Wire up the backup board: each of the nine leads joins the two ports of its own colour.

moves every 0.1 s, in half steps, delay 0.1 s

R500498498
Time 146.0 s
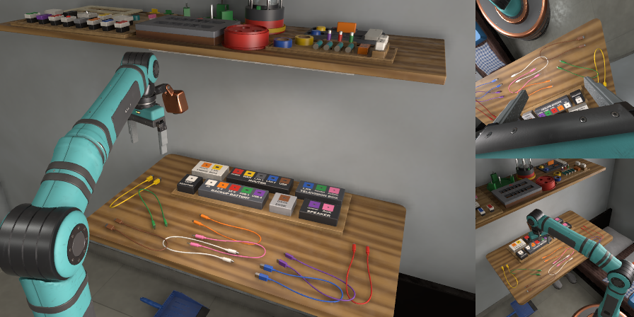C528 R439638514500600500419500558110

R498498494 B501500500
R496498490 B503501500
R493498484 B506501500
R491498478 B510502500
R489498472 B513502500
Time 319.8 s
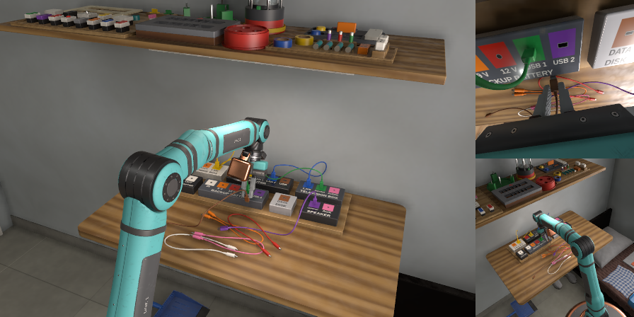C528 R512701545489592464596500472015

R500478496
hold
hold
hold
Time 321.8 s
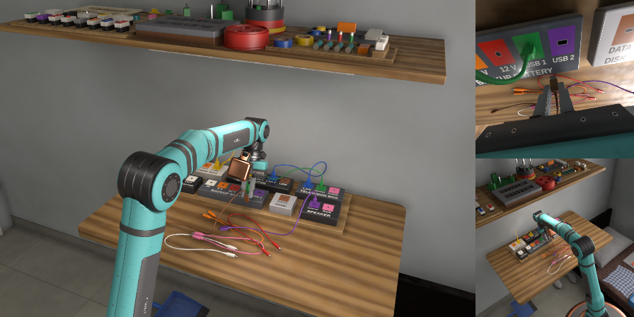C528 R512703544489592463596500472015

R504502512
R504496514
R504496512
R502496506
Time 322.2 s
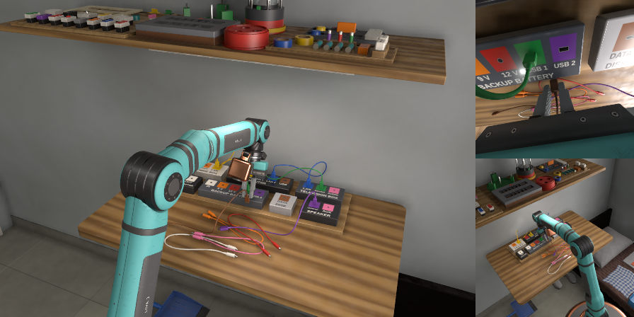C528 R513703546489592463596500471016

R500496494
R498488488
R496478486
R498470490
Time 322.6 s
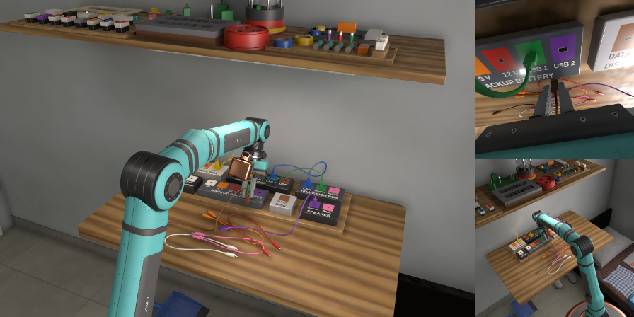C528 R513702546489593464596500472015

R498466494
R500472496
hold
hold
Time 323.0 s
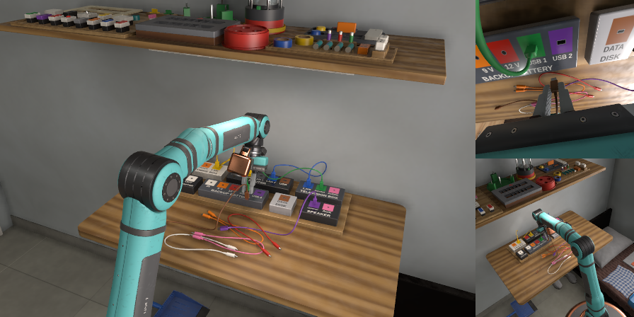C528 R513698545489592464596500472015

hold
hold
hold
hold
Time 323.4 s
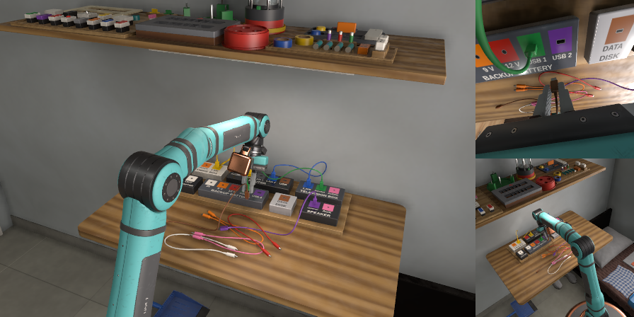C528 R513698545489592463596500472015

hold
hold
hold
R500490500502482500490
R502482502504460500500
